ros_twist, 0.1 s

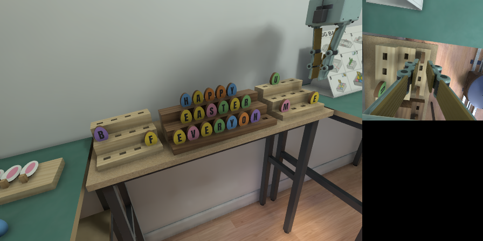R 857 -447 945, 0 1 -100, -100 0 0, 21. Base. Camera 370 234 1144, 86 -24 -44, -32 -94 -11

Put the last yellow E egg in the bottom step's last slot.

twist: {linear: {x: -0.002, y: 0.000, z: -0.007}, angular: {x: 0.00, y: 0.00, z: 0.00}}
gripper: {position: 0.021}
cmd_vel: {linear: {x: 0.000, y: 0.000}, angular: {z: 0.00}}
